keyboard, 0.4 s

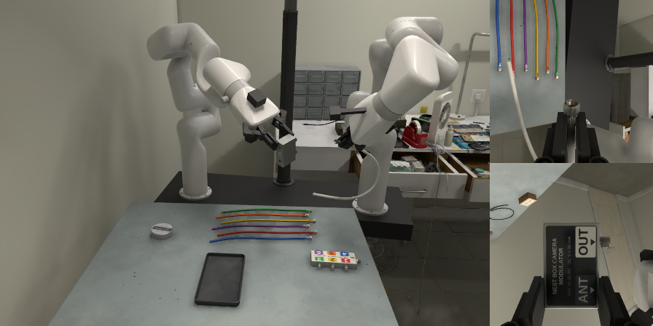R 83 329 966, 62 51 -60, 77 -22 60, 44. L 266 350 1000, -38 72 58, 4 -61 79, 7. Camera 665, 0 38 92, 100 0 0

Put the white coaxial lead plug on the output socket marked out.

R> d47 r23 w17 k4 l3 x10 L> a1 r24 w15 i20 q16 l12 x7
